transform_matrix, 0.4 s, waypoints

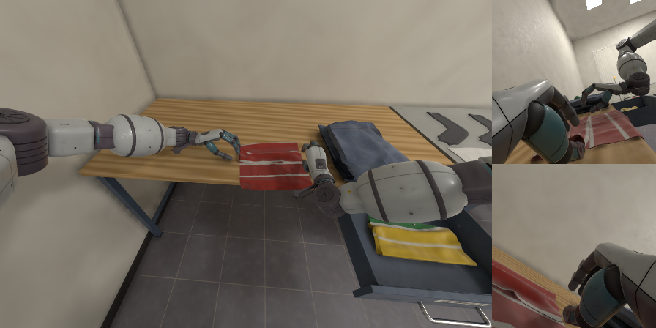R 780 -203 852, 80 1 -60, 60 0 80, 28, tips 22 33 153, 30 82 155, 6 82 154. L 778 114 846, -15 -74 -65, -26 67 -70, 29, tips 22 -33 153, 30 -83 155, 6 -82 154. Base. Head 5 45. Camera 235 7 1329, 70 6 -71, 9 -100 0
right matrix: -0.008 0.600 0.800 0.780 1.000 0.001 0.010 -0.203 0.005 0.800 -0.600 0.852; gripper: 0.028; thumb: 0.022 0.033 0.153; index: 0.030 0.082 0.155; middle: 0.006 0.082 0.154
left matrix: -0.953 -0.261 -0.152 0.778 -0.064 0.666 -0.743 0.114 0.295 -0.698 -0.652 0.846; gripper: 0.029; thumb: 0.022 -0.033 0.153; index: 0.030 -0.083 0.155; middle: 0.006 -0.082 0.154
base: 0.000 0.000 0.000
head: 0.087 0.785

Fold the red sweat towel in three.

right matrix: -0.010 0.692 0.722 0.710 1.000 0.005 0.009 -0.204 0.003 0.722 -0.692 0.890; gripper: 0.029; index: 0.030 0.083 0.154
left matrix: -0.931 -0.360 0.057 0.750 -0.278 0.600 -0.750 0.124 0.235 -0.714 -0.659 0.921; gripper: 0.028
